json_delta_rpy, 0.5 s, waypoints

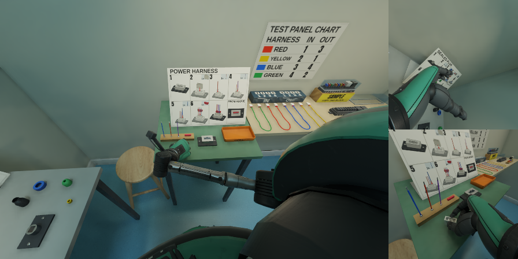R 471 -167 32, 58 1 -81, 12 -99 7, 1, tips 15 34 124, 16 57 125, 6 44 72, -10 40 64, -22 39 58. L 218 549 344, 90 -42 13, -44 -87 20, 96, tips 15 12 123, 21 -106 124, 4 -106 125, -13 -107 122, -28 -104 102. Base. Head -29 45. Camera 90 -39 588, 58 -34 -74, -48 -87 2

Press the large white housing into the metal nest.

{"right": {"position": {"x": -0.1, "y": 0.2, "z": 17.4}, "grip": 0.00, "thumb": {"thumb_x": 0.8, "thumb_y": 10.7, "thumb_z": -3.4}, "index": {"index_x": 1.8, "index_y": -9.9, "index_z": -3.6}, "middle": {"middle_x": 0.0, "middle_y": 0.1, "middle_z": -5.6}, "ring": {"ring_x": 0.1, "ring_y": -0.1, "ring_z": -5.6}, "little": {"little_x": 1.2, "little_y": 1.0, "little_z": -3.5}}, "left": {"position": {"x": 0.0, "y": -0.1, "z": 0.0}}, "base": {"forward": 0.0, "left": 0.1, "turn_left": 0.0}}
